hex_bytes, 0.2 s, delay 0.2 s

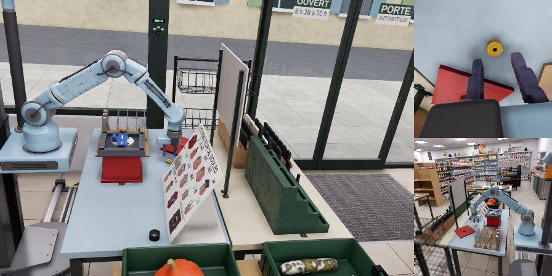R -84 772 1481, 1 100 0, -99 1 -16, 36. Base. Camera 1625, 4 42 91, 100 -9 0

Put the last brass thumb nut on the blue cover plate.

800800800800800800817800800800
